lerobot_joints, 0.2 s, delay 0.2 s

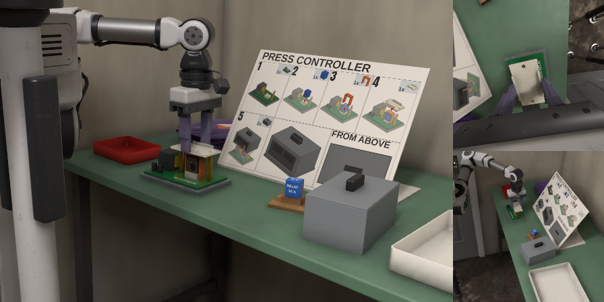R joints -65 108 77 126 68 88 30, 612 -16 90, 1 -1 -100, -100 5 -1, 51. Torso joints 505. Base. Camera -283 -717 394, 79 55 -27, 58 -81 4
{"j1.pos": -64.7, "j2.pos": 108.4, "j3.pos": 77.4, "j4.pos": 125.7, "j5.pos": 68.2, "j6.pos": 88.4, "j7.pos": 30.2, "grip.pos": 46, "t1.pos": 504.7, "forward.pos": 0.0, "left.pos": 0.0, "turn_left.pos": 0.0}

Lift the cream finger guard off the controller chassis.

{"j1.pos": -60.5, "j2.pos": 109.2, "j3.pos": 72.3, "j4.pos": 123.5, "j5.pos": 64.6, "j6.pos": 92.7, "j7.pos": 26.3, "grip.pos": 37, "t1.pos": 505.4, "forward.pos": 0.0, "left.pos": 0.0, "turn_left.pos": 0.0}
